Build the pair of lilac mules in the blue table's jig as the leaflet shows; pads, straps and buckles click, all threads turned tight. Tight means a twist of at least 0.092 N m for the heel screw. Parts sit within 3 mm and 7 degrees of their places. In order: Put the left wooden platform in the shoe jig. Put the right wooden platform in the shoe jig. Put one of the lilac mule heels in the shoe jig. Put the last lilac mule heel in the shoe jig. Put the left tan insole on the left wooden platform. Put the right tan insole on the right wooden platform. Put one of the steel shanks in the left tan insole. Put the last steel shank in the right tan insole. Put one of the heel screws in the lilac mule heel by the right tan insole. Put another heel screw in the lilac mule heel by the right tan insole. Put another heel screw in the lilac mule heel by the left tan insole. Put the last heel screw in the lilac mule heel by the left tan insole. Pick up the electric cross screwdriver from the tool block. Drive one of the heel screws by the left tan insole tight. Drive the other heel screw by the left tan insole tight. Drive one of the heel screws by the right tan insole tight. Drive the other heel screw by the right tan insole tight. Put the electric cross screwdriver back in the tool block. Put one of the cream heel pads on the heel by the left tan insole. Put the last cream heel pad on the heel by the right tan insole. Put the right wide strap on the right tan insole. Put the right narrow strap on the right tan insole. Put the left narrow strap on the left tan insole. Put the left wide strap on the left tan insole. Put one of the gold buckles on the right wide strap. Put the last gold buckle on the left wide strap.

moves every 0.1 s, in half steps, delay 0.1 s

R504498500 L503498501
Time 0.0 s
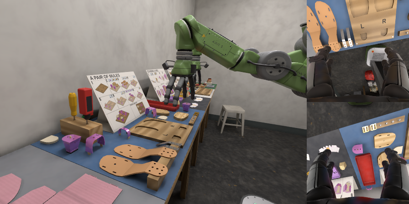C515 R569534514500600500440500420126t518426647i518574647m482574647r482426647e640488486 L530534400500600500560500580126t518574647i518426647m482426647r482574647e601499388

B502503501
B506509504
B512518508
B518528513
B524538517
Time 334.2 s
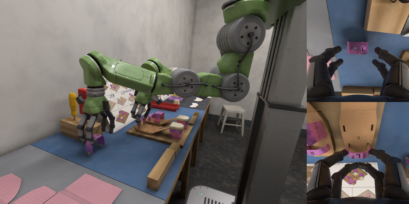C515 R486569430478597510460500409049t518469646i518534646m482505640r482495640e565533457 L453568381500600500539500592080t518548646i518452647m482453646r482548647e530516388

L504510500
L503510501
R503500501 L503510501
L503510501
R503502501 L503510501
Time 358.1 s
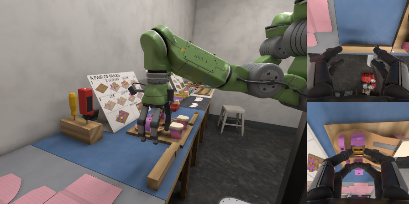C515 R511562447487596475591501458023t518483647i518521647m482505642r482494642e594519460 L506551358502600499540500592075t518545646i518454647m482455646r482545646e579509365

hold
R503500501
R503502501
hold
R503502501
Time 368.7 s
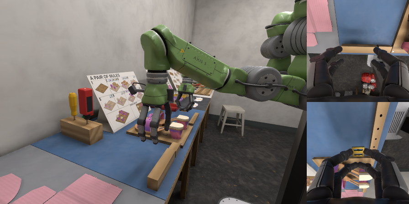C515 R545565464490596475592499460023t518482647i518521647m482505642r482494642e625529466 L506551358502600499540500592075t518545646i518454647m482455646r482545646e578512365

R412476411
R412476411
R411476413
R411478413
R415480416
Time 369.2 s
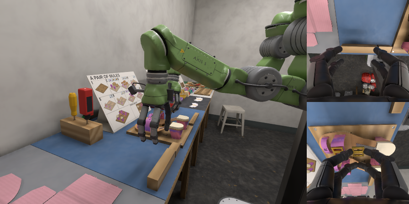C515 R521560441490596475592499460023t518482647i518521647m482505642r482494642e604523458 L506551358502600499540500592075t518545646i518454647m482455646r482545646e578512365

R420484423
R430490431
R442496441
R455502455
R465508468
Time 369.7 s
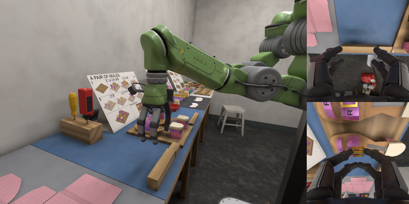C515 R503557422490596475592499460023t518482647i518521647m482505642r482494642e586510449 L506551358502600499540500592075t518545646i518454647m482455646r482545646e578512365

R478514481
R489514492
hold
hold
hold
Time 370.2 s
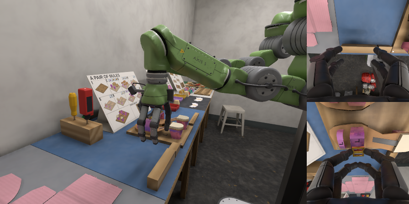C515 R498560418489596475592500460023t518482647i518521647m482505642r482494642e581505446 L506551358503600499540500592075t518545646i518454647m482455646r482545646e578512365

hold
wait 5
R505498502
hold
hold
R504500503498502501500
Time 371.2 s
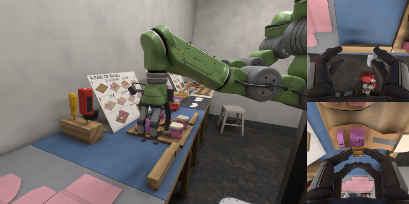C515 R498560418489596475591500460023t518482647i518521647m482505642r482494642e582506446 L506551358503600499540500592075t518545646i518454647m482455646r482545646e578511365

R503500505496504502500
R503504505
R502504504
R504504503
R504502503
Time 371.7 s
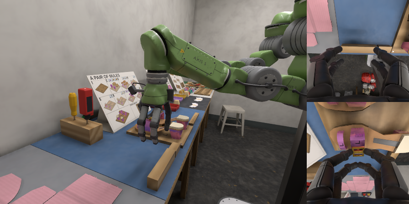C515 R498561419488596474591500458023t518482647i518521647m482505642r482494642e582507447 L506551358503600499540500592075t518545646i518454647m482455646r482545646e578511365

R503502501
R502500499
R504502498
R504502500
hold
